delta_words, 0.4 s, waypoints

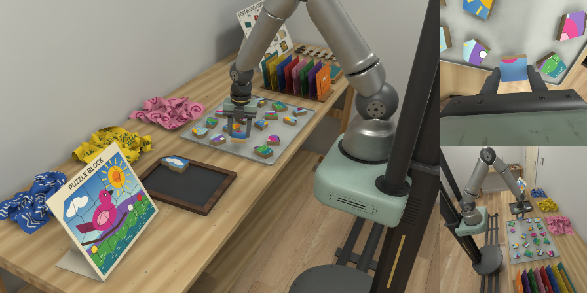R 75 783 1333, 0 100 0, 98 0 -17, 51. Base. Camera 1651, 1 53 85, 100 -1 0

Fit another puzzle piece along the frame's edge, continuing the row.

R left 30 up 1 near 28 ccw 32 close 4
